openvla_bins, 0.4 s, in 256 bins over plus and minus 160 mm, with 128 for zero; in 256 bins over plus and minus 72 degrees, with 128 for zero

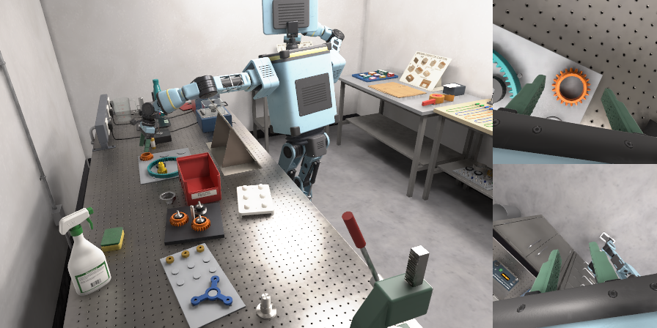R 302 -754 2441, -4 80 60, 98 15 -14, 41. L -539 -90 1889, -25 92 29, -50 -38 78, 82. Base. Camera 833, -5 -89 -46

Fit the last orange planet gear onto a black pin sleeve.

128 128 128 128 128 128 96 129 149 139 127 128 128 161 128 128 128
